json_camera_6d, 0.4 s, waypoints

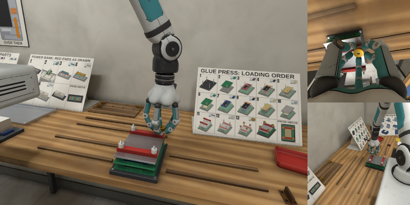R 26 82 587, -4 95 32, 21 32 -92, 33, tips 0 -25 146, 24 -7 146, 14 20 146, -14 20 146, -24 -8 147. Base. Camera 361, 4 -95 -32
{"arm": {"position": [0.026, 0.082, 0.587], "rotation": [0.976, -0.029, 0.216, 0.213, 0.322, -0.922], "gripper": 0.033, "thumb": [0.000, -0.025, 0.146], "index": [0.024, -0.007, 0.146], "middle": [0.014, 0.020, 0.146], "ring": [-0.014, 0.020, 0.146], "little": [-0.024, -0.008, 0.147]}, "base": [0.000, 0.000, 0.000]}

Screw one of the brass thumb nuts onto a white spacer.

{"arm": {"position": [0.026, 0.082, 0.587], "rotation": [0.508, -0.255, 0.823, 0.860, 0.199, -0.469], "gripper": 0.034, "thumb": [0.000, -0.025, 0.147], "index": [0.024, -0.007, 0.147], "middle": [0.014, 0.020, 0.146], "ring": [-0.015, 0.020, 0.146], "little": [-0.023, -0.007, 0.147]}, "base": [0.000, 0.000, 0.000]}
